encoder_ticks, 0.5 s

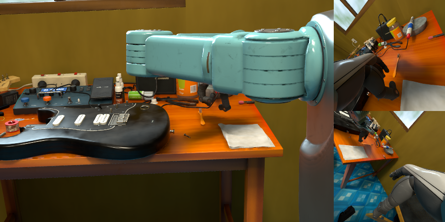R joints 110 46 -73 125 72 -82 54, 520 -120 200, 0 0 -100, 91 42 0, 96, tips 15 -12 123, 21 106 124, 4 106 125. L joints 103 43 -94 98 45 -84 102, 658 265 57, 10 -4 -99, -75 -66 -5, 19, tips 17 -23 107, 17 -70 108, 6 -43 74. Torso joints 128. Camera -482 396 453, 94 0 -33, -1 -100 -4
3305,2571,1215,3469,2866,1113,2659,96,15,-12,123,21,106,124,4,106,125,3221,2540,978,3161,2562,1089,3213,19,17,-23,107,17,-70,108,6,-43,74,128

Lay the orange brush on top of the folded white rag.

3303,2571,1214,3469,2866,1114,2659,96,15,-12,123,21,106,124,4,106,125,3208,2430,998,2967,2580,1007,3356,14,17,-27,106,17,-67,107,6,-43,74,129
